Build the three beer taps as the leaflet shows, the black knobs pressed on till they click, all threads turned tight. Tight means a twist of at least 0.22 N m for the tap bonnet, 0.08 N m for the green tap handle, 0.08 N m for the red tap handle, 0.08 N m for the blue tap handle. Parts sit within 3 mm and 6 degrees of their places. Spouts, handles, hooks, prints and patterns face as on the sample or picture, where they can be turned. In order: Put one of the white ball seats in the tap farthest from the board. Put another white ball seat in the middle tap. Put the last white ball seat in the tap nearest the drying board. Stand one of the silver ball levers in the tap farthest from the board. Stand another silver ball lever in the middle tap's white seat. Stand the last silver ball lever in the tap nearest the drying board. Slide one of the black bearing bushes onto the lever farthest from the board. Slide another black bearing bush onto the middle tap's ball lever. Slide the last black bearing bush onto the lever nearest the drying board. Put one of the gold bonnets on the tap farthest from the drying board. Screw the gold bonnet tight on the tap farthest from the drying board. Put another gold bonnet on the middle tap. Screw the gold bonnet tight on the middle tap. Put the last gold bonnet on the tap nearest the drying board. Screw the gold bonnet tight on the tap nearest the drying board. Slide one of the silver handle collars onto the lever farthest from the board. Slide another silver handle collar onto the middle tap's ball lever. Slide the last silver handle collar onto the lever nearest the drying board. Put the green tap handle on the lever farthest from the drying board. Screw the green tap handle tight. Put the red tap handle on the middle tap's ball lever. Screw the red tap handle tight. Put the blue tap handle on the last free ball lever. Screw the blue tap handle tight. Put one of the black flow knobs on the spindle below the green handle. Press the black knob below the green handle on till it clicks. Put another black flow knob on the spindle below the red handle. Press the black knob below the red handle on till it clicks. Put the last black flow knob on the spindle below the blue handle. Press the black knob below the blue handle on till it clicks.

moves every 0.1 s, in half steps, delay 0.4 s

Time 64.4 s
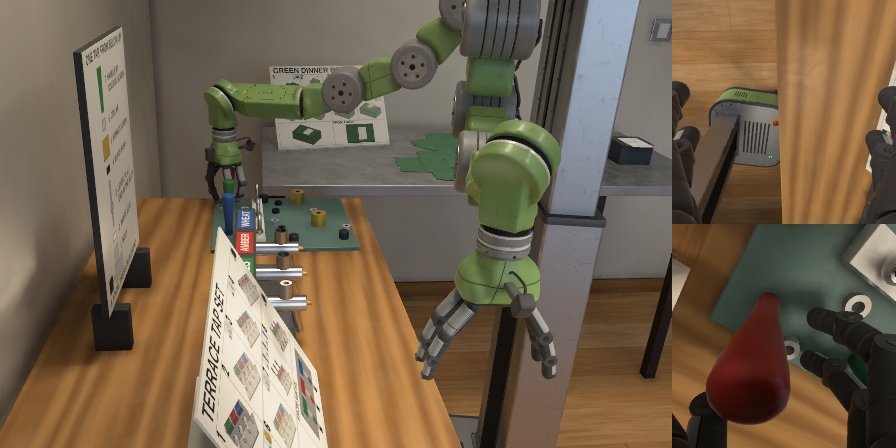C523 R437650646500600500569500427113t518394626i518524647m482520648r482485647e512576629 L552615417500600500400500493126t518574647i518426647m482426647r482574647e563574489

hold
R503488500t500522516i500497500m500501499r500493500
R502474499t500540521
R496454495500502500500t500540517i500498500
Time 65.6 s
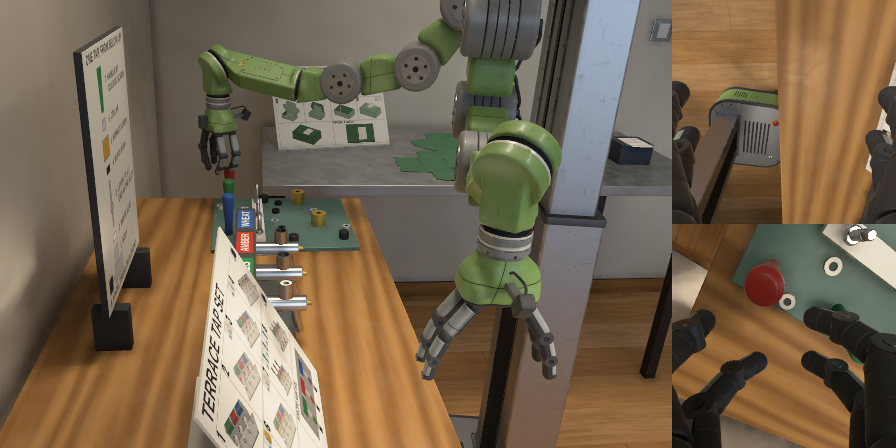C523 R433627643499600500565501424053t518453647i518522647m482521647r482479647e510570627 L552615416500600500400500493126t518574647i518426647m482426647r482574647e563574489

Rt500512500
Rt500505500i500501500m500502500r500499500
Rt500472500
Rt500472502
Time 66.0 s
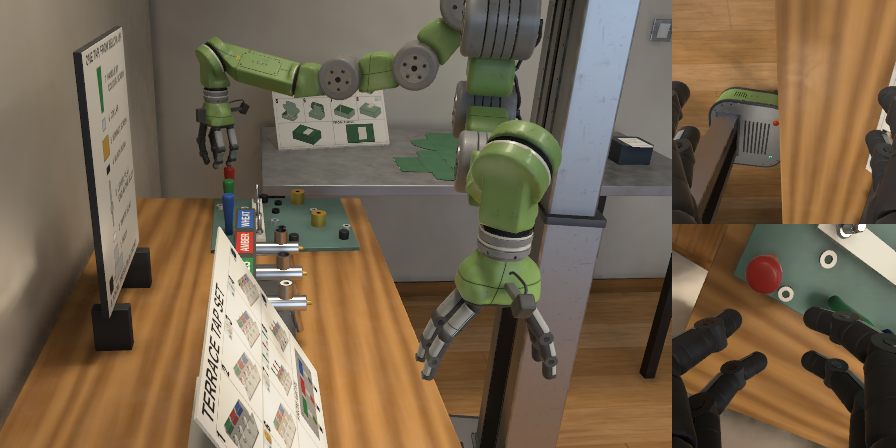C523 R433627643500600500565500424037t518469647i518522647m482521647r482479647e509568627 L552615417500600500400500493126t518574647i518426647m482426647r482574647e563574489

Rt500469499
Rt500479498
Rt500481497
Rt500484497
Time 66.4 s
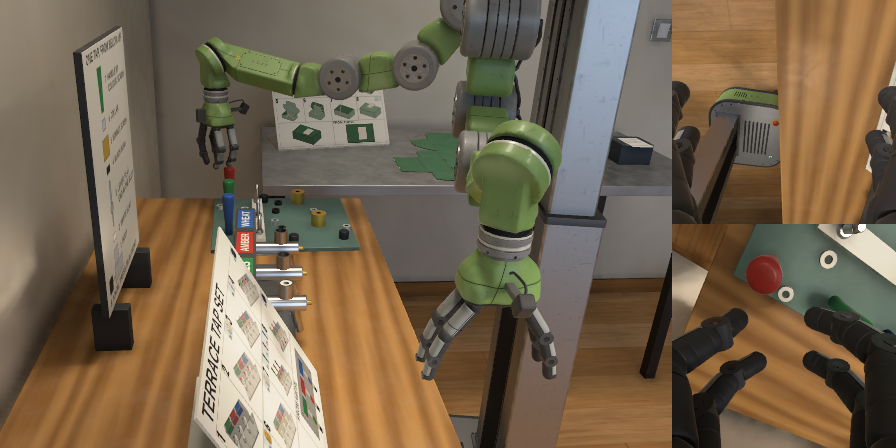C523 R433627643500600500565500424055t518451648i518522647m482523647r482478647e509568627 L552615416500600500400500493126t518574647i518426647m482426647r482574647e563574489

Rt500486496
Rt500486495
Rt500488494
Rt500492496
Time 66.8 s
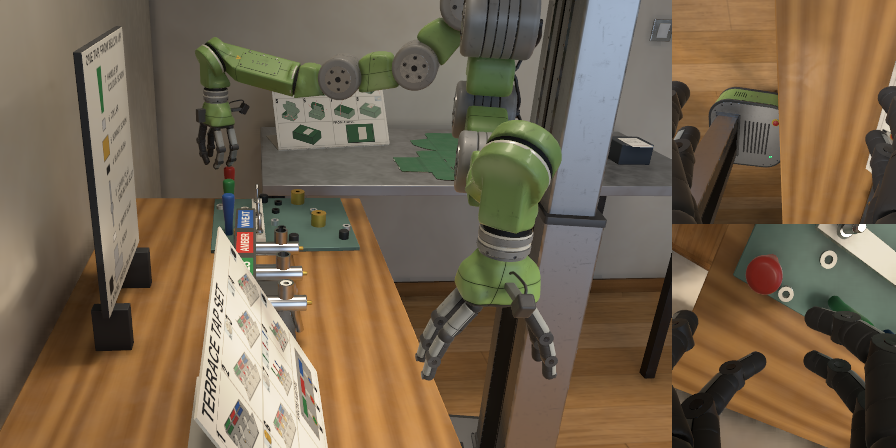C523 R433627643500600500565500424079t518427646i518523647m482523647r482478647e509568627 L552615416500600500400500493126t518574647i518426647m482426647r482574647e563574489

hold
hold
R505508503
R509522505
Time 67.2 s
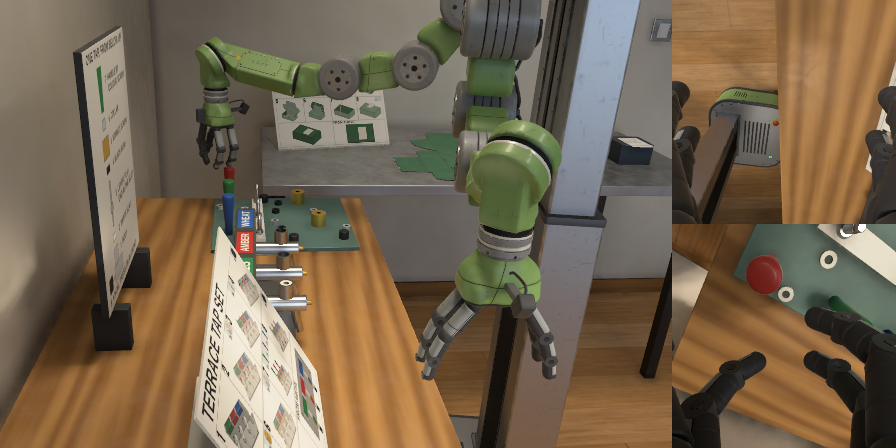C523 R433627643500600500565500424095t518411639i518523647m482523647r482478647e509568627 L552615416500600500400500493126t518574647i518426647m482426647r482574647e563574489

R513546507
R516564510e512520503 Le500502500
R519572511
R516568510
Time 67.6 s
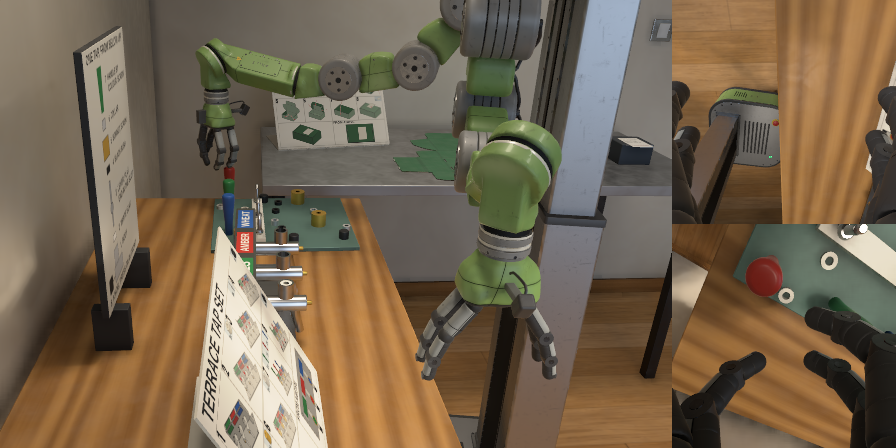C523 R434630643500600500565500424096t518410639i518523647m482523647r482478647e509570627 L552615416500600500400500493126t518574647i518426647m482426647r482574647e563574489

R512552509
R507530505
R503514500
hold
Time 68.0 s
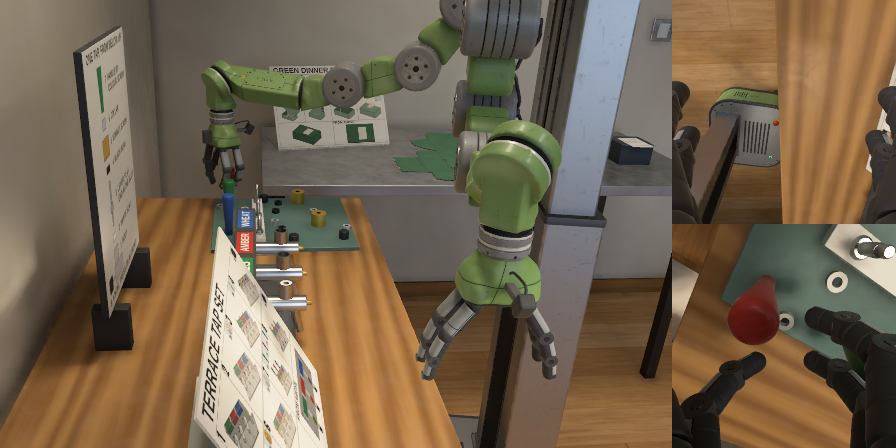C523 R437644645500600500565499424096t518410639i518523647m482523647r482478647e512574628 L552615417500600500400500493126t518574647i518426647m482426647r482574647e563575489

hold
hold
R503512500t500497498e500512500
R503528500
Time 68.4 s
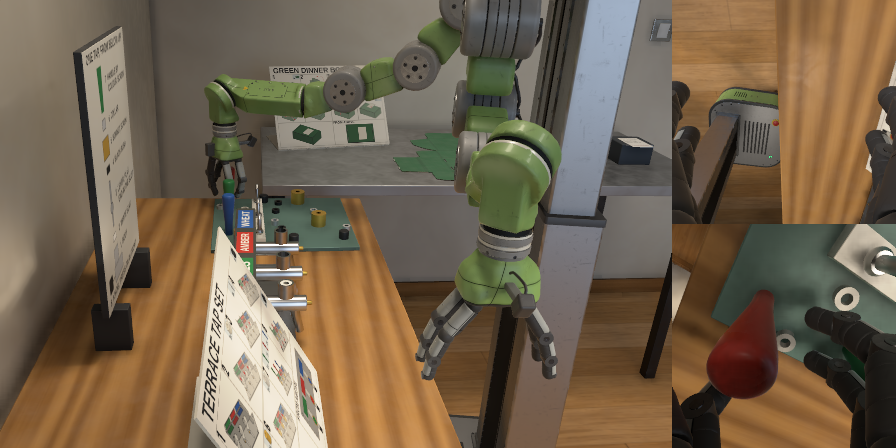C523 R437649645500600500565500424096t518410639i518523647m482523647r482478647e512576628 L552615417500600500400500493126t518574647i518426647m482426647r482574647e563575489

R503532500t500497498
R501526502t500498499
R501516502t500498499
R503504500t500498499
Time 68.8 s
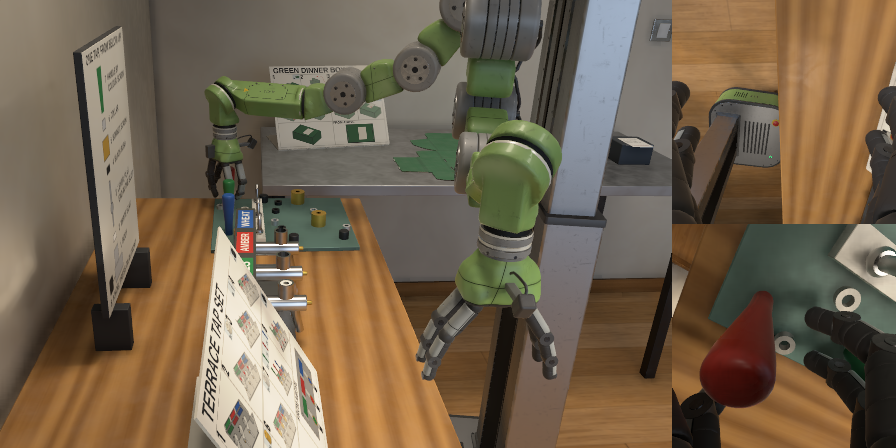C523 R438652645500600500565500424098t518408638i518523647m482523647r482478647e512578628 L552615417500600500400500493126t518574647i518426647m482426647r482574647e563575489

Rt500501501r500499500
hold
Rt500503502
Rt500501501
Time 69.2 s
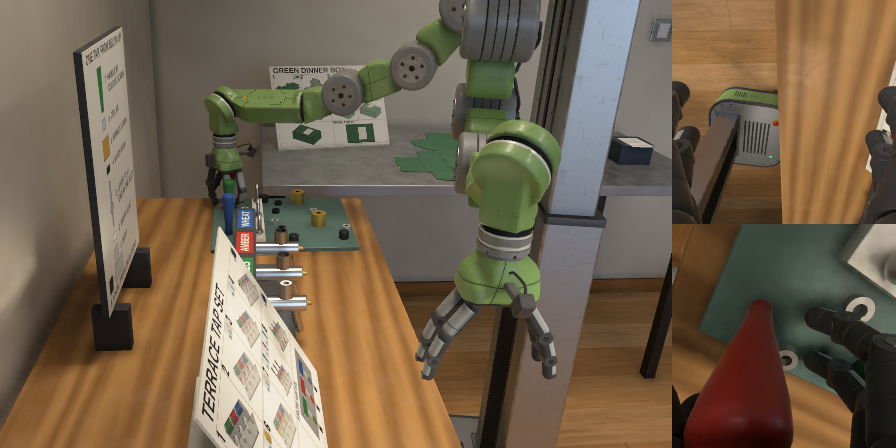C523 R437655645500600500565500424101t518405636i518523647m482523647r482478647e511578628 L552615417500600500400500493126t518574647i518426647m482426647r482574647e563575489

Rt500493495i500502500m500497501r500504501
Rt500492494r500503501
Rt500495496
Rt500496497m500496500
Rm500496500
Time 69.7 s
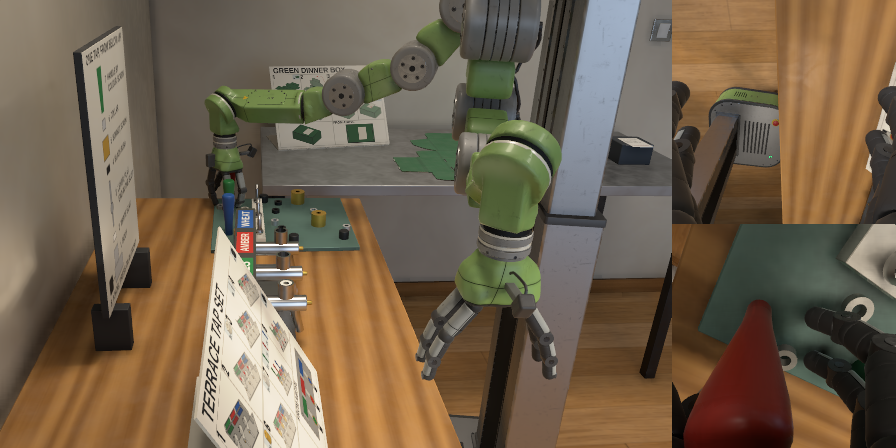C523 R437655645500600500565500424100t518406637i518523647m482523647r482477647e511578628 L552615416500600500400500493126t518574647i518426647m482426647r482574647e563575489

Rm500497500
Rm500498500
hold
hold
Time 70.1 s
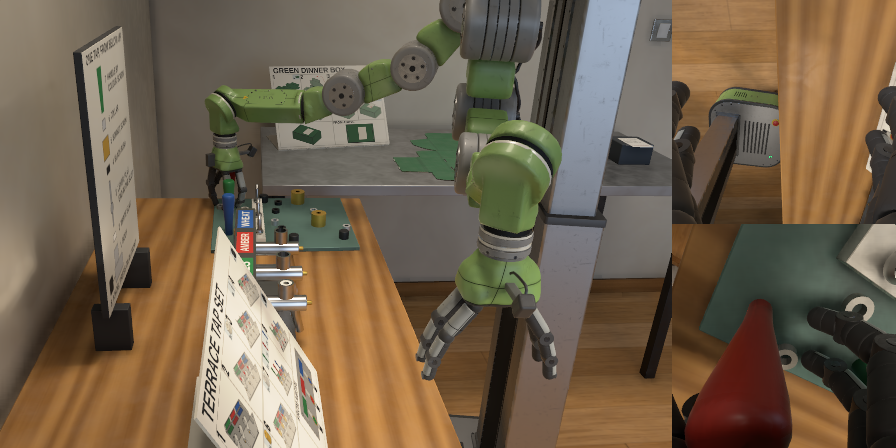C523 R437655646500600500565500424108t518400632i518524647m482519648r482479648e511578628 L552615416500600500400500493126t518574647i518426647m482426647r482574647e563575489

hold
R503500500
R503494500
R503482500
R503468500
R503466500
R501470502
R501482502
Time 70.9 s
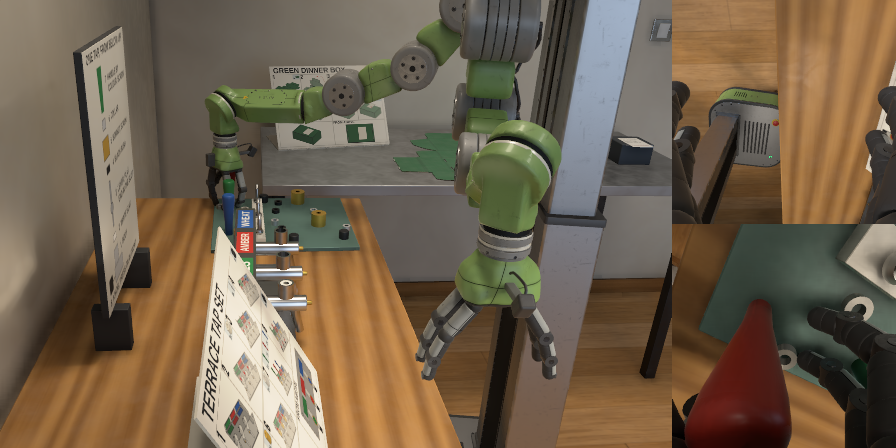C523 R437654645500600500565500424108t518400632i518525647m482518648r482480648e512578628 L552615417500600500400500493126t518574647i518426647m482426647r482574647e563575489

hold
hold
R501486502
R501468502
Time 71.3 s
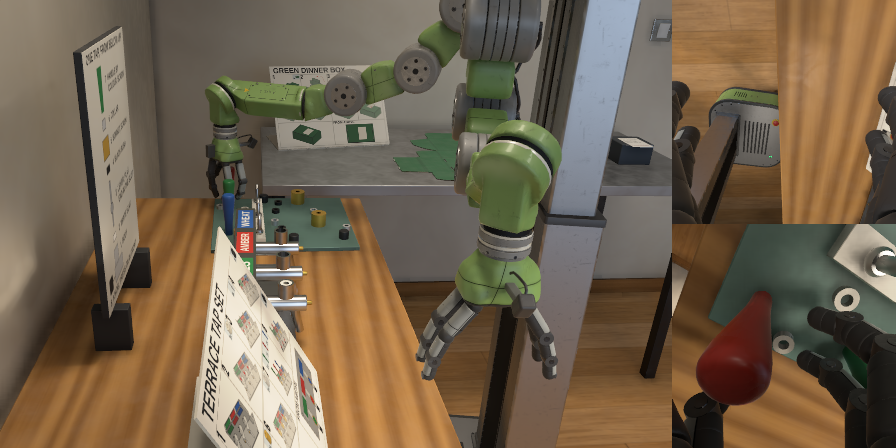C523 R438648645500600500565500424108t518400632i518525647m482517648r482480648e513577628 L552615416500600500400500493126t518574647i518426647m482426647r482574647e563575489

R503444500
R504428499
R503426500
R501434502500502500500
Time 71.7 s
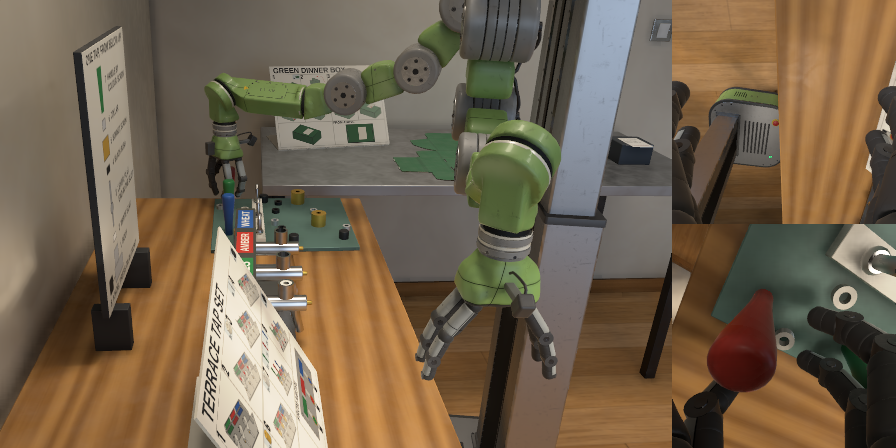C523 R437646645500600500565500424108t518400632i518525647m482517648r482480648e513577628 L552615417500600500400500493126t518574647i518426647m482426647r482574647e563575489

R500454500500512500500t500499500
R500476497499530498500
R501490494499556498500
R499494493500578500500t500501501
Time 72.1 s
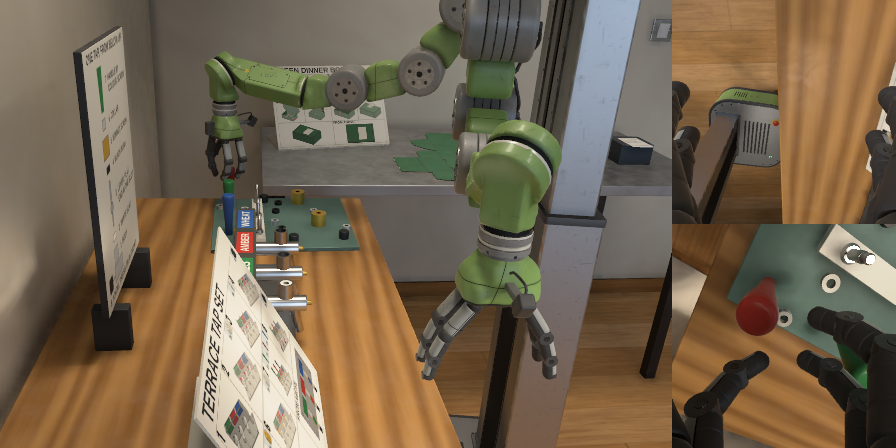C523 R438631645499600500564500423108t518400632i518525647m482517648r482480648e513573628 L552615416500600500400500493126t518574647i518426647m482426647r482574647e563575489

R499496488500588500500t500500501
R499498488500590500500t500499500
R500500490500590500500t500500499
R498500491500590500500t500498499
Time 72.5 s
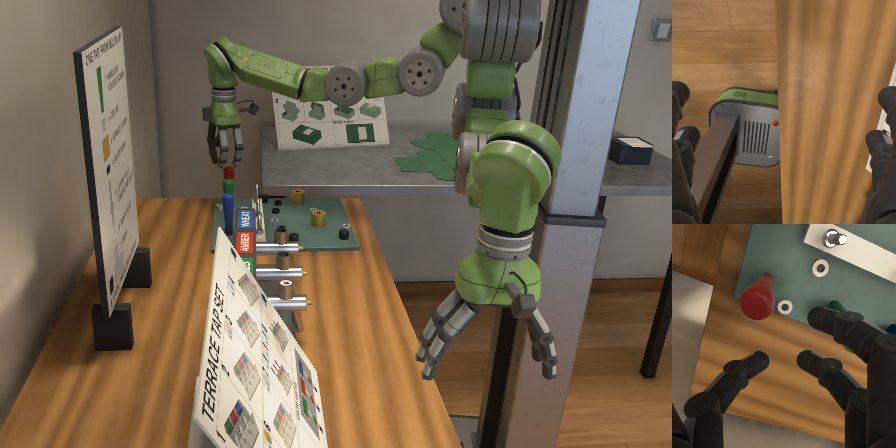C523 R437626644500600500529500404109t518400631i518525647m482517648r482480648e512573628 L552615417500600500400500493126t518574647i518426647m482426647r482574647e563575489

R498498491500590500500
R500500490500590500500t500502502
R499500488500590500500t500499500
R498500491500588500500
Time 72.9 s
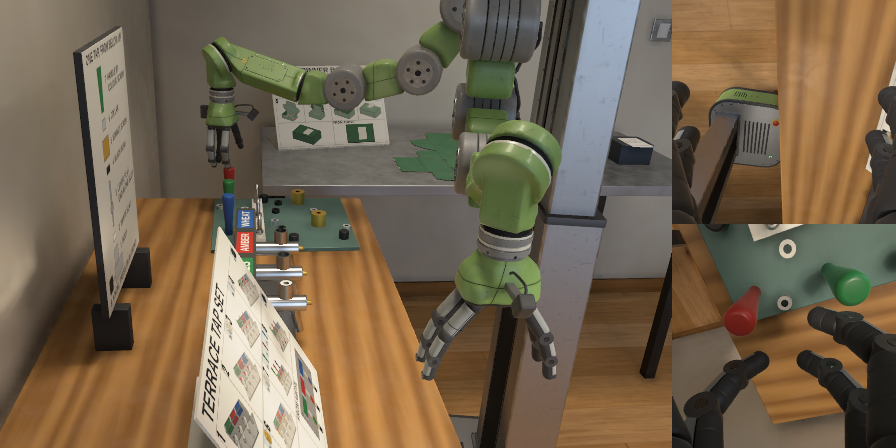C523 R436626642500600500470500405108t518400632i518525647m482517648r482480648e511575626 L552615416500600500400500493126t518574647i518426647m482426647r482574647e563575489

R499500493498574501500t500499499
R501500494498554501500t500501501
R500498497500530500500t500500501
Rt500499500
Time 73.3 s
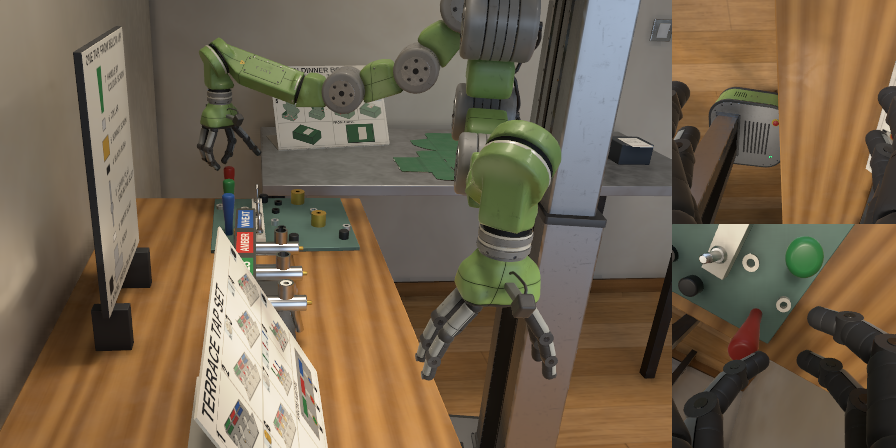C523 R435626639500600501412501453108t518400632i518525647m482517648r482480648e510576625 L552615416500600500400500493126t518574647i518426647m482426647r482574647e563575489

hold
hold
Rt500512509i500498500m500503499r500498499
Rt500512509r500497499
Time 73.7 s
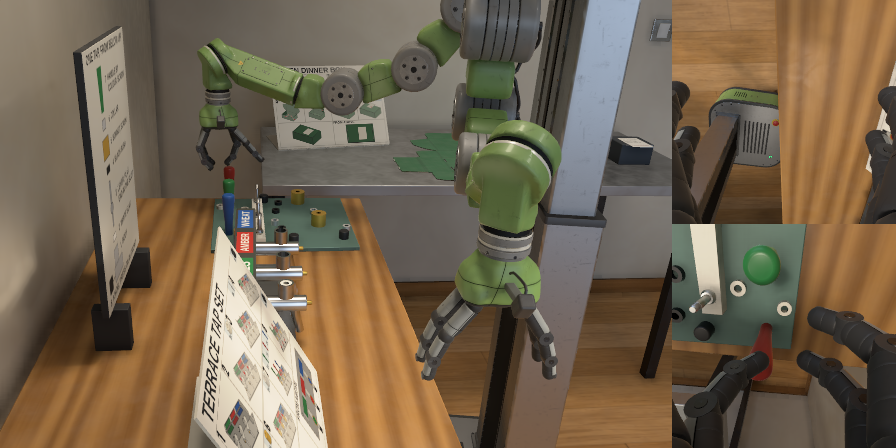C523 R435626638500600500403500477106t518402633i518525647m482517648r482480648e510576625 L552615416500600500400500493126t518574647i518426647m482426647r482574647e563575489

hold
Rt500511507m500503500
Rt500511507m500503500
Rt500511506
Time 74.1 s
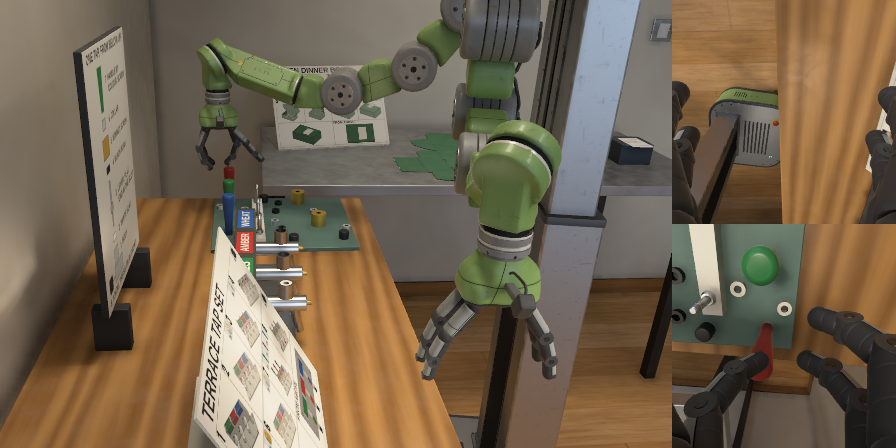C523 R435626638500600500403500477099t518408638i518523647m482519647r482479647e510576625 L552615416500600500400500493126t518574647i518426647m482426647r482574647e563575489

Rt500511505
Rt500511505
Rt500512505
Rt500511504
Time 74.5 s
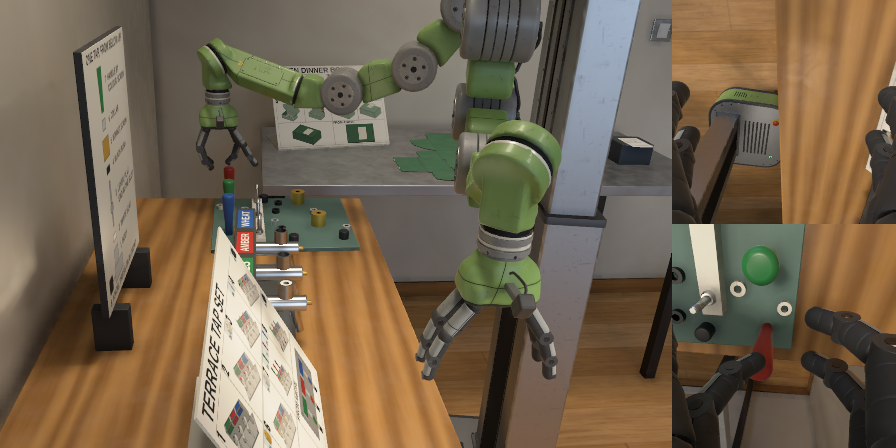C523 R435626638500600500403500477086t518421646i518523647m482522647r482477647e510576625 L552615416500600500400500493126t518574647i518426647m482426647r482574647e563575489

Rt500504502
Rt500502501
R504500502t500495497i500499500m500499500r500501500
R504510502t500499495
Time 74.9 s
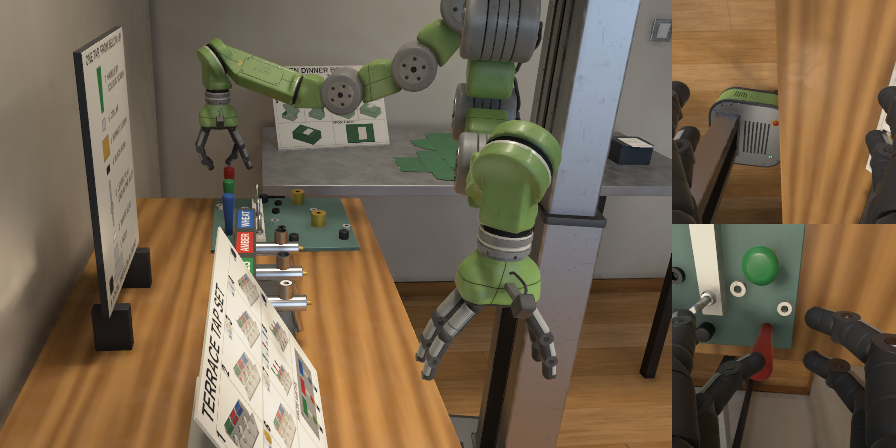C523 R435626638500600500403500477072t518435652i518523647m482523647r482477647e510576625 L552615416500600500400500493126t518574647i518426647m482426647r482574647e563575489

R501522502t500503495
R501544502t500504496
R503564500t500508498
R503572500t500511499
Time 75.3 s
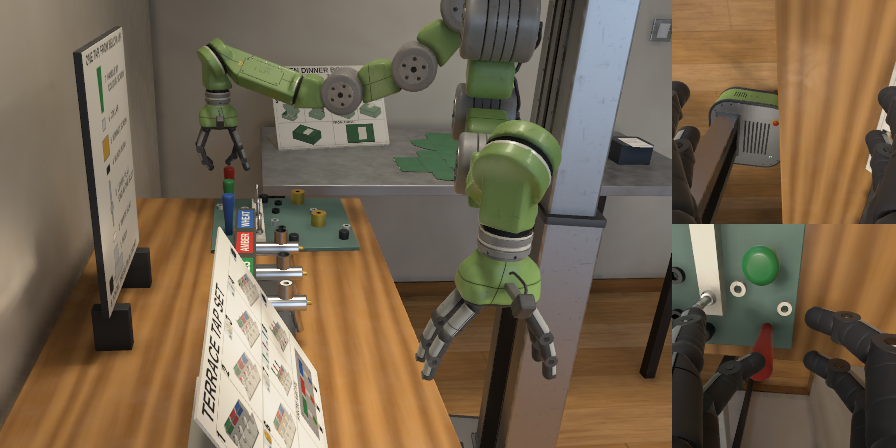C523 R435627638500600501403500477071t518435651i518522647m482522647r482477647e510577625 L552615416500600500400500493126t518574647i518426647m482426647r482574647e563575489

R501570502t500516500
R503552500t500517500
R503530500t500515500
R504514502t500512500
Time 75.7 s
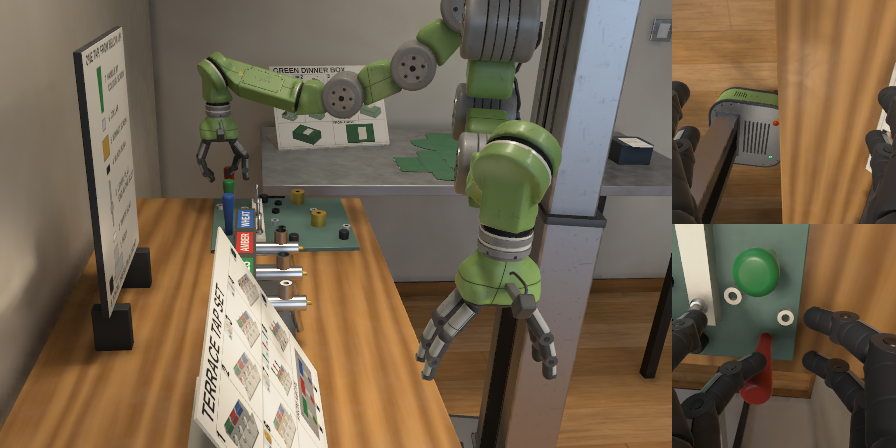C523 R435638638501600500403501477064t518441647i518522647m482522647r482478647e511579625 L552615416500600500400500493126t518574647i518426647m482426647r482574647e563575489

Rt500512500
Rt500512500
Rt500512500
Rt500506498i500490497m500490497r500510497
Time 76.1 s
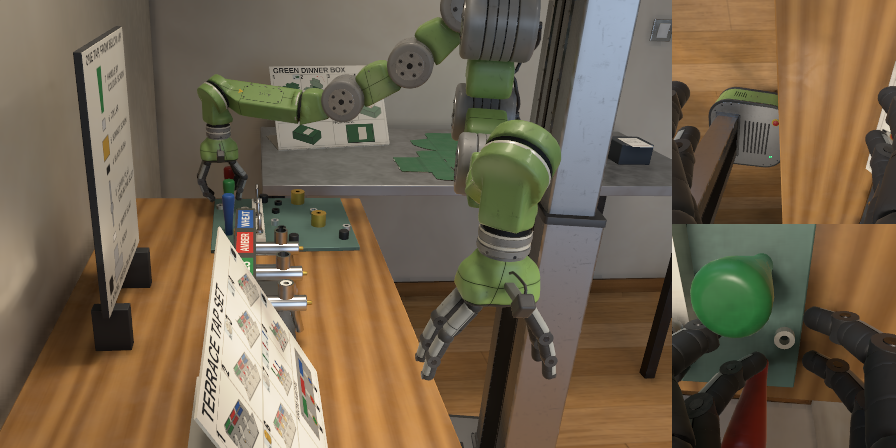C523 R435649638501600500403501477043t518462647i518522647m482522647r482478647e511581625 L552615416500600500400500493126t518574647i518426647m482426647r482574647e563575489

Rt500520492i500469486m500469486r500531486
Rt500502500i500499500m500499500r500501500
Rt500499502i500510503m500510503r500491503
Rr500485505
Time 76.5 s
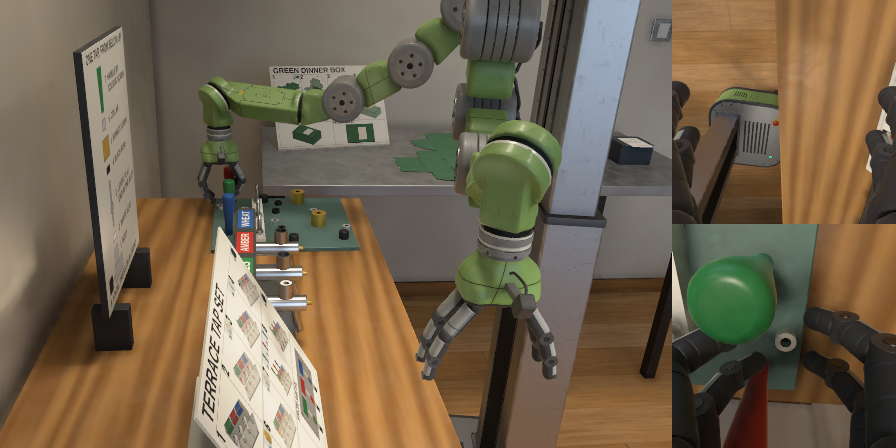C523 R435649638500600500403500477031t518475647i518522647m482522647r482478647e511581625 L552615416500600500400500493126t518574647i518426647m482426647r482574647e563575489

hold
hold
Ri500501500m500501500
hold
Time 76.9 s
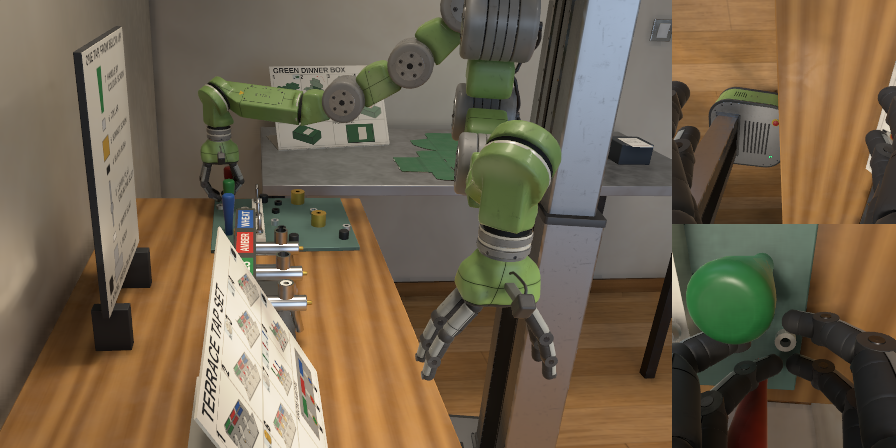C523 R435649638500600500403500477020t518480646i518516645m482516646r482484646e511581625 L552615416500600500400500493126t518574647i518426647m482426647r482574647e563575489

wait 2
R501512502
R500526500
R501530502
R501526502
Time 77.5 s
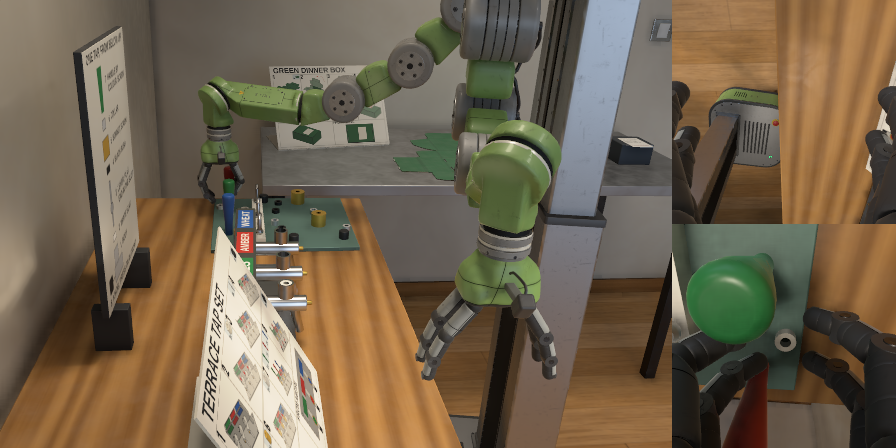C523 R435649638500600501403500477027t518478647i518521646m482521647r482479646e511581625 L552615416500600500400500493126t518574647i518426647m482426647r482574647e563575489

R503518500
hold
hold
hold
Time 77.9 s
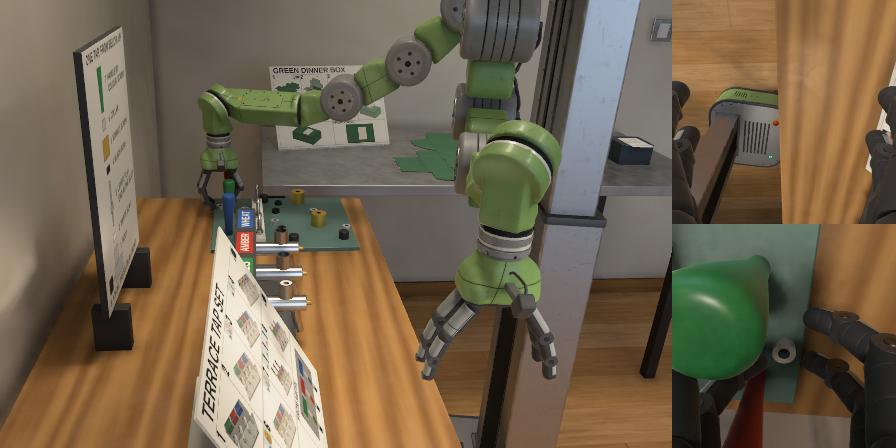C523 R435655638501600500403501477027t518478647i518521646m482521647r482479646e510580625 L552615416500600500400500493126t518574647i518426647m482426647r482574647e563575489

hold
Rt500503500i500498500m500497500r500503500
Rt500505500i500495500m500495500r500505500
Rt500505500m500495500
Rt500505500i500501500m500495500r500505500
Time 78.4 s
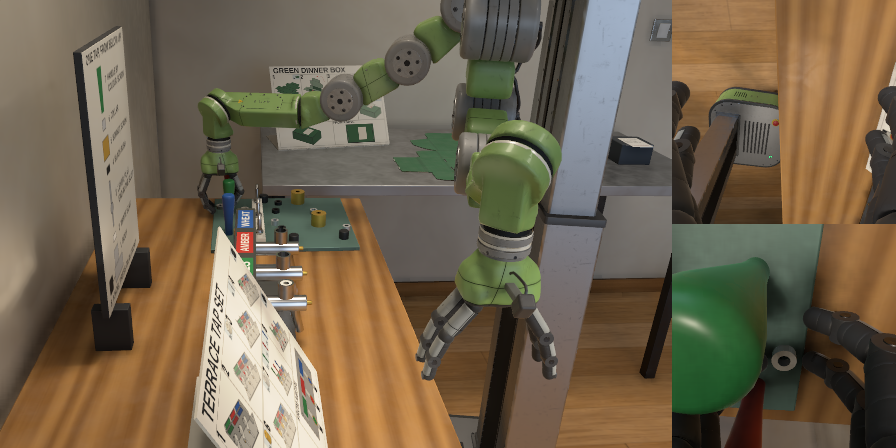C523 R435656638500600500403500477027t518478647i518522646m482521647r482479646e510580625 L552615416500600500400500493126t518574647i518426647m482426647r482574647e563575489

Rt500505500m500495500r500505500
Rt500505500m500499500r500501500
Rt500505500r500499500
Rt500505500
Rt500505500
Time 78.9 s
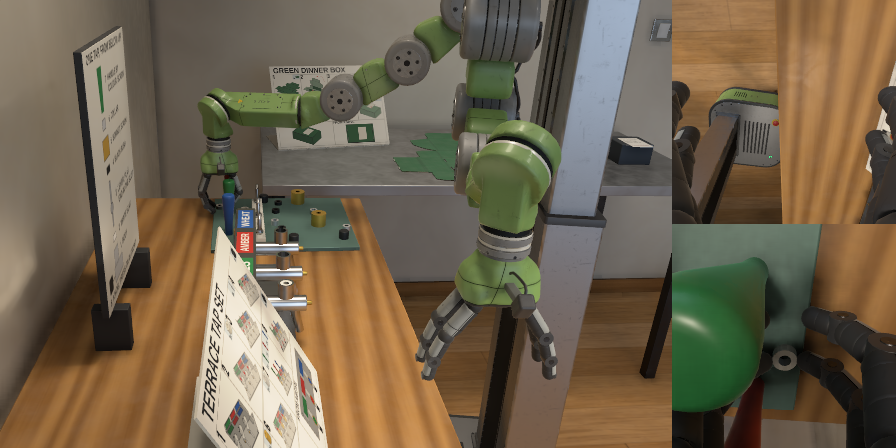C523 R435655638500600500403500477020t518484647i518521647m482517647r482483647e510580625 L552615416500600500400500493126t518574647i518426647m482426647r482574647e563575489

Rt500505500
Rt500501500i500499500m500497499r500502499
Rt500503498i500492498m500491497r500509497
Rt500507496i500486495m500485494r500515494
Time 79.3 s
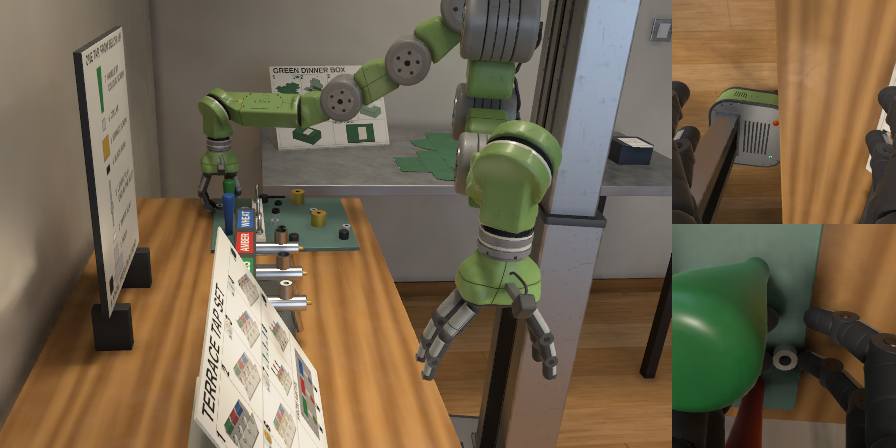C523 R435655638500600501403500477014t518491647i518522647m482517647r482483647e510580625 L552615416500600500400500493126t518574647i518426647m482426647r482574647e563575489

Rt500509495i500483494m500481492r500517493
Ri500488495
Rt500501499i500497499m500485494r500510496
Rt500496502i500506502m500493498r500502500
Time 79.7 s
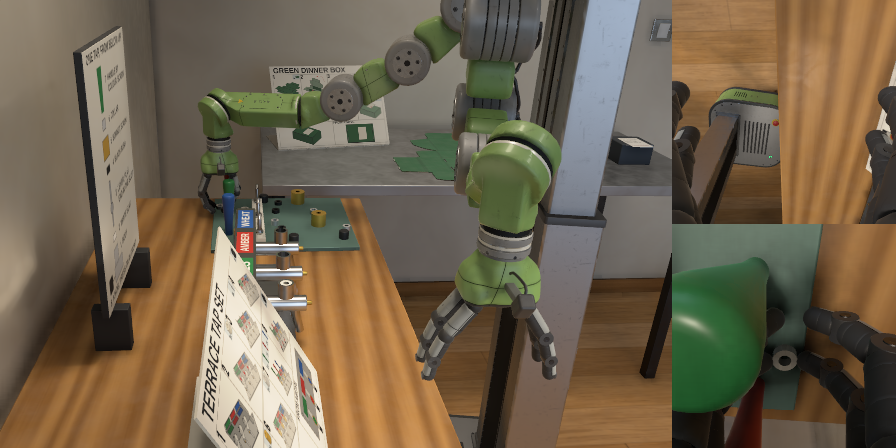C523 R435655638500600501403500476008t518494646i518518646m482517647r482485646e510580625 L552615416500600500400500493126t518574647i518426647m482426647r482574647e563575489

hold
Rm500493498
Rt500503499i500496499m500487496r500509497
Rt500507496i500489496m500481492r500515493
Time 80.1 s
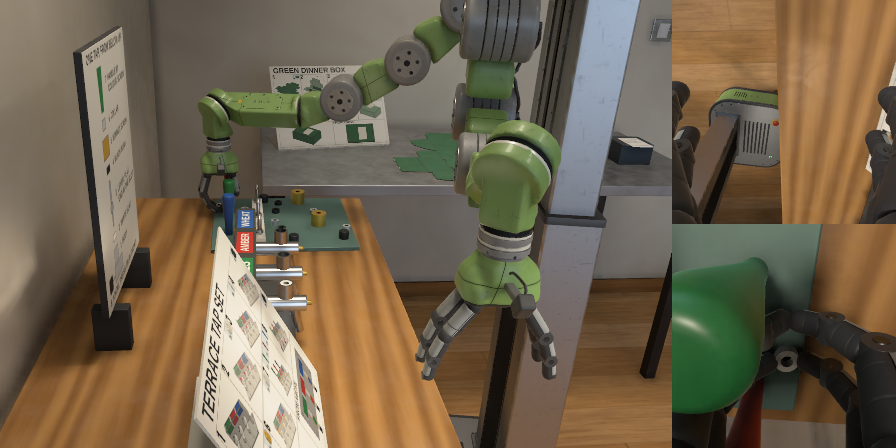C523 R435655638500600501403500476000t518497644i518512644m482517647r482486645e510580625 L552615416500600500400500493126t518574647i518426647m482426647r482574647e563575489

Rt500507496i500489496r500516493
hold
Rt500498501i500503501m500491497r500505499
Rt500496502i500505502m500493498r500502500
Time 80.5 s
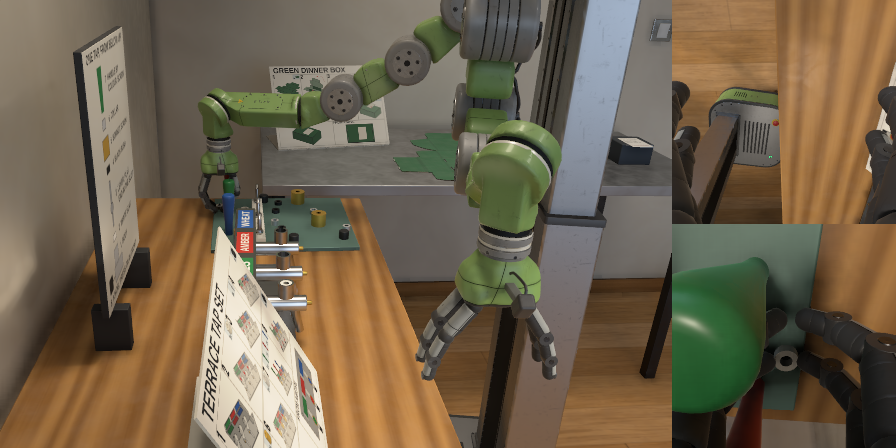C523 R435655638500600501403500476001t518497645i518514644m482517647r482486646e510580625 L552615416500600500400500493126t518574647i518426647m482426647r482574647e563575489

Ri500505502
Rt500499500i500501500m500491497r500506498
Rt500505498i500493497m500484494r500512495
Rt500508496i500489495m500481492r500515493
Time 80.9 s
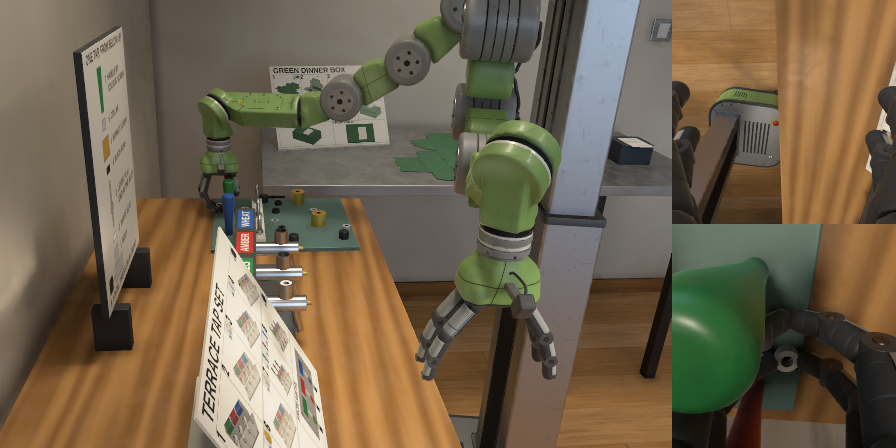C523 R435655638500600501403500476000t518497644i518513644m482517647r482486646e510580625 L552615416500600500400500493126t518574647i518426647m482426647r482574647e563575489

Rt500506497i500491496
Rt500502499i500497499m500485494r500510496
Rt500496502i500506502m500493498r500502500
hold
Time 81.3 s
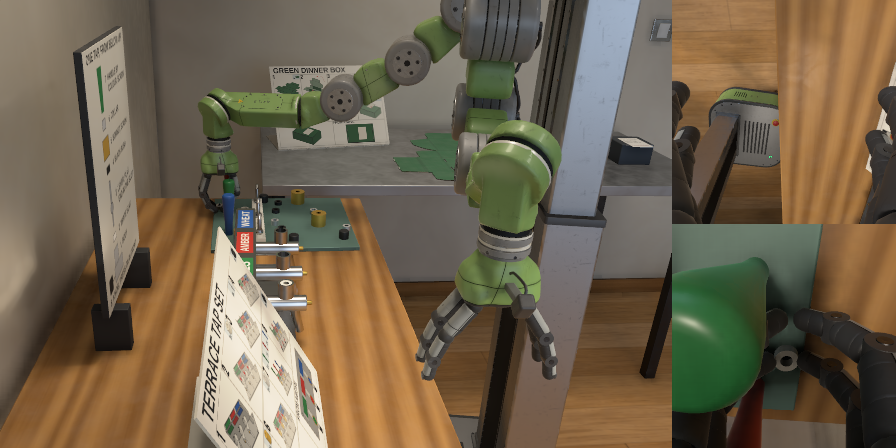C523 R435655638500600501403500476000t518498644i518511643m482517647r482487646e510580625 L552615416500600500400500493126t518574647i518426647m482426647r482574647e563575489

hold
Rt500502499i500496499m500487496r500509497
Rt500507496i500489496m500481492r500515493
Rt500507496i500489496
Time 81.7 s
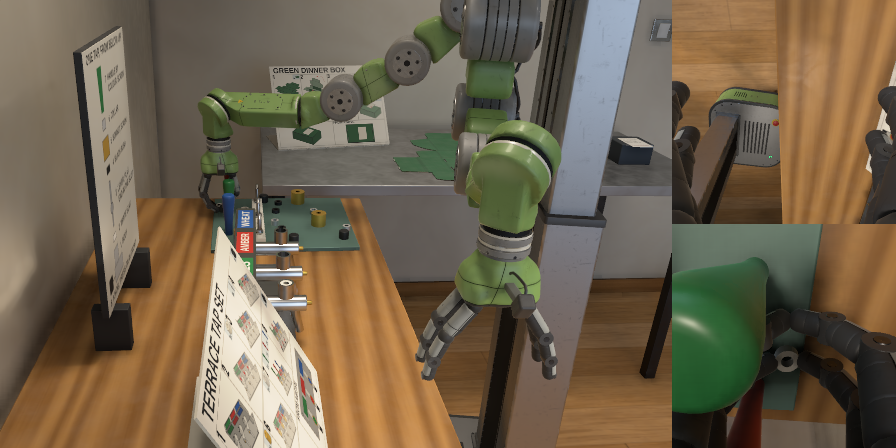C523 R435655638500600501403500476000t518497644i518513644m482517647r482486646e510580625 L552615416500600500400500493126t518574647i518426647m482426647r482574647e563575489

hold
Rt500498501i500503501m500491497r500504499
Rt500496502i500506502m500493498r500502500
Ri500505502
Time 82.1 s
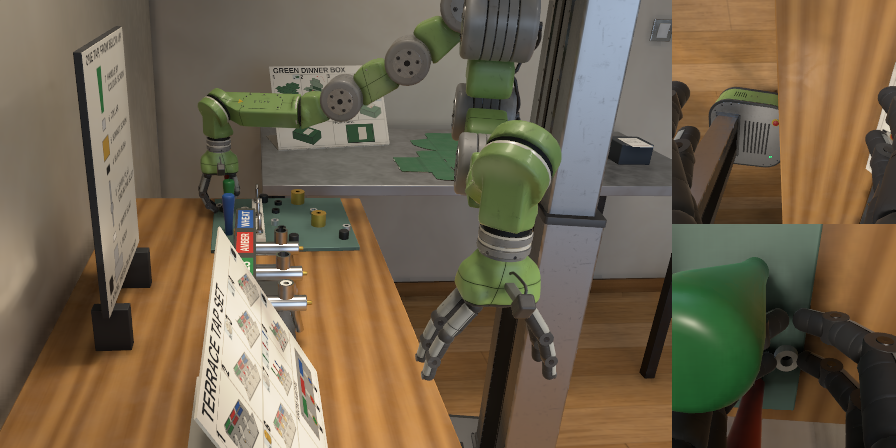C523 R435655638500600501403500476000t518499643i518511643m482517647r482487645e510580625 L552615416500600500400500493126t518574647i518426647m482426647r482574647e563575489

Rt500499501i500501501m500491497r500505498
Rt500505498i500493497m500484494r500512495
Rt500508496i500489495m500481492r500515493
Ri500491496
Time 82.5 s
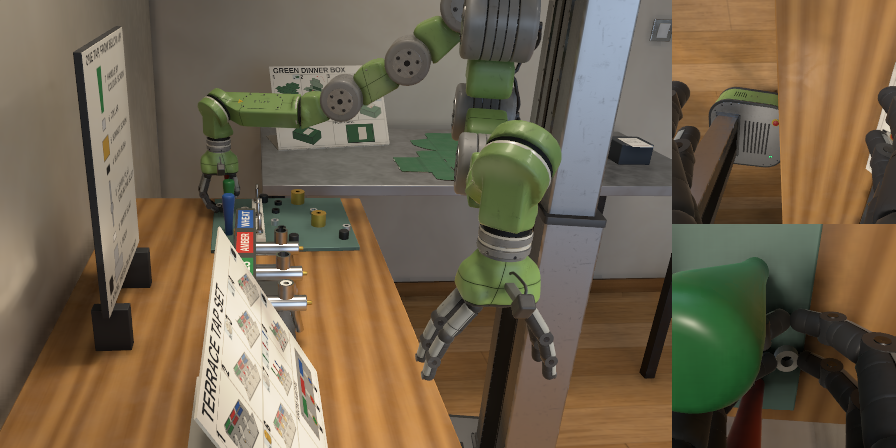C523 R435655638500600501403500476002t518496644i518514644m482517647r482486646e510580625 L552615416500600500400500493126t518574647i518426647m482426647r482574647e563575489

Rt500501499i500497499m500485494r500510496
Rt500496502i500505502m500493498r500502500
hold
hold
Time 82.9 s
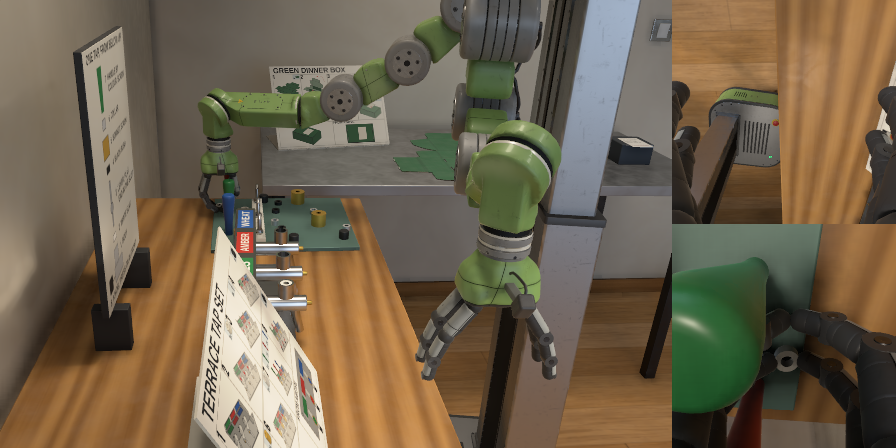C523 R435655638500600501403500476000t518499643i518511643m482517647r482487645e510580625 L552615416500600500400500493126t518574647i518426647m482426647r482574647e563575489

Rt500502499i500497499m500487496r500509497
R504498502t500507496i500490496m500481492r500515493
R504496502t500507496i500489496
R501492502i500493497
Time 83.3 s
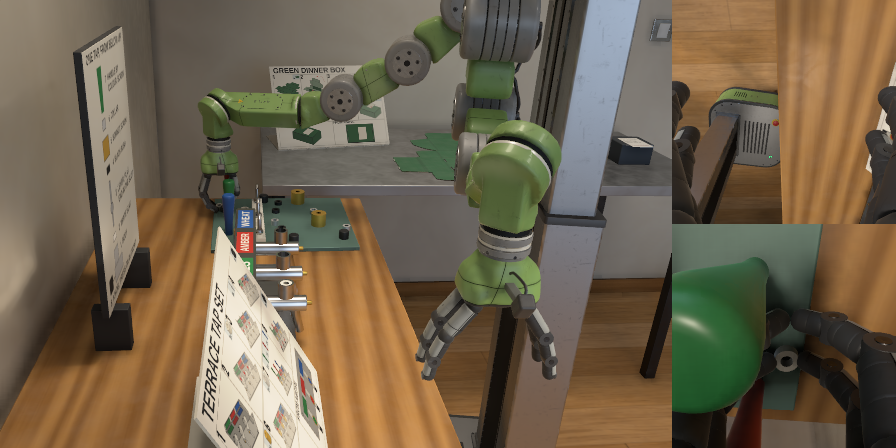C523 R435655638500600501403500476003t518496645i518515645m482517647r482486646e510580625 L552615416500600500400500493126t518574647i518426647m482426647r482574647e563575489

R501480502t500498501i500503501m500492497r500506498
R501468502t500496502i500506502m500495498r500503499
R503466500
R503472500t500499501i500501501m500492498r500506498
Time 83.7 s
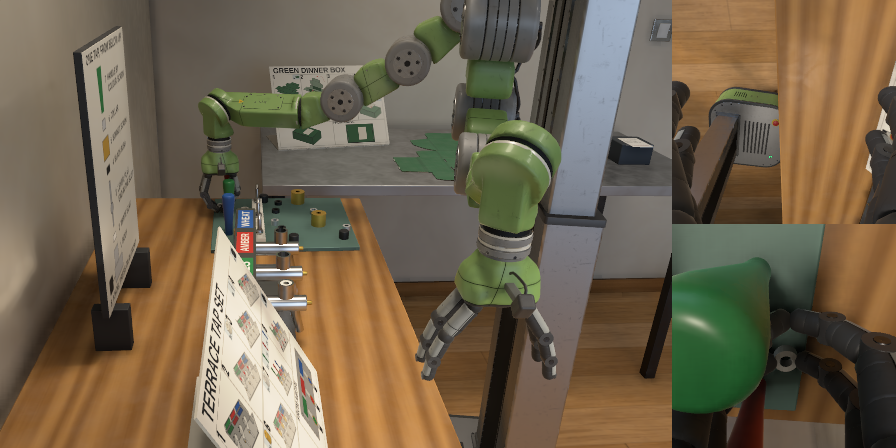C523 R435655638500600500403500477000t518499643i518511643m482516646r482486646e510580625 L552615416500600500400500493126t518574647i518426647m482426647r482574647e563575489

R501484502t500505498i500493498m500486495r500513495
R501494502t500508496i500489496m500483493r500516493
hold
Rt500501499i500497499m500488495r500512496
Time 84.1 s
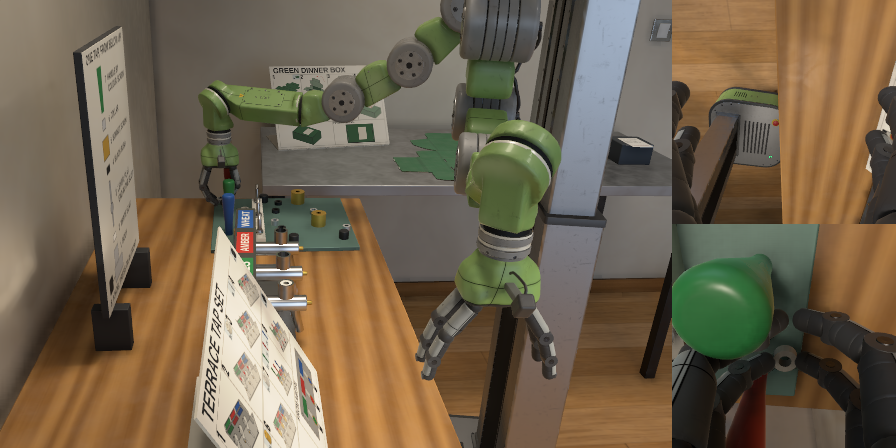C523 R435649638500600501403500477004t518495645i518516645m482516646r482485646e511581625 L552615416500600500400500493126t518574647i518426647m482426647r482574647e563575489

Rt500496502i500505502m500496499r500504499
hold
Rt500498501i500503501m500495498r500506498
Rt500504498i500495498m500488495r500512495
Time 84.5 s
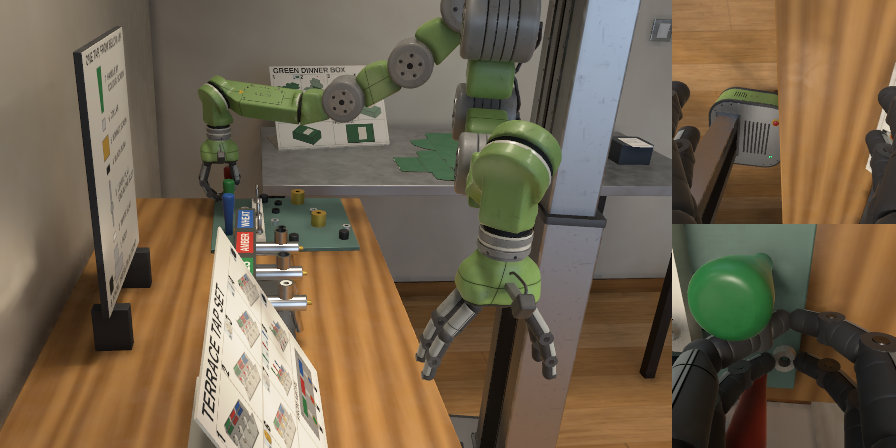C523 R435648638500600500403500477000t518499643i518511644m482515646r482485646e511580625 L552615416500600500400500493126t518574647i518426647m482426647r482574647e563575489

Rt500507496i500489495m500483493r500517493
Ri500490496
Rt500504498i500494498m500485494r500515494
R503490500t500496502i500505502m500496499r500505499
